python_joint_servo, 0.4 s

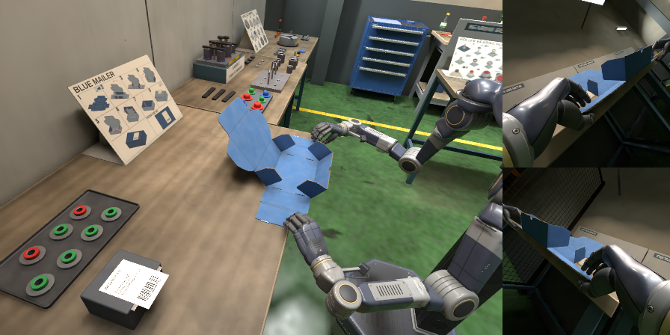R joints 61 26 -36 71 109 -77 -89, 537 -257 853, 54 65 -53, 34 41 85, 21, tips 15 29 125, 21 66 125, 4 64 126, -13 66 122, -28 68 109. L joints 61 25 -36 72 109 -77 -89, 535 257 854, 55 -65 -53, -34 40 -85, 22, tips 15 -29 125, 21 -66 125, 4 -66 125, -12 -66 121, -27 -69 109. Torso joints 495. Base. Camera 541 832 1481, 20 -77 -61, -95 -31 8
right.servo_j([1.058, 0.453, -0.630, 1.235, 1.909, -1.344, -1.554])
right.gripper.move(0.021)
right.move_thumb(0.015, 0.029, 0.125)
right.move_index(0.021, 0.066, 0.125)
right.move_middle(0.004, 0.064, 0.126)
right.move_ring(-0.013, 0.066, 0.122)
right.move_little(-0.028, 0.068, 0.109)
left.servo_j([1.063, 0.440, -0.625, 1.251, 1.903, -1.340, -1.547])
left.gripper.move(0.022)
left.move_thumb(0.015, -0.029, 0.125)
left.move_index(0.021, -0.066, 0.125)
left.move_middle(0.004, -0.066, 0.125)
left.move_ring(-0.012, -0.066, 0.121)
left.move_little(-0.027, -0.069, 0.109)
torso.move(0.495)
base.move(0.000, 0.000, 0.000)

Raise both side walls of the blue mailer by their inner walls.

right.gripper.move(0.006)
right.move_thumb(0.015, 0.037, 0.125)
right.move_index(0.021, 0.057, 0.126)
right.move_middle(0.004, 0.055, 0.126)
right.move_ring(-0.013, 0.058, 0.122)
right.move_little(-0.027, 0.059, 0.109)
left.gripper.move(0.009)
left.move_thumb(0.015, -0.036, 0.125)
left.move_index(0.021, -0.060, 0.125)
left.move_middle(0.004, -0.058, 0.125)
left.move_ring(-0.012, -0.058, 0.121)
left.move_little(-0.027, -0.060, 0.109)
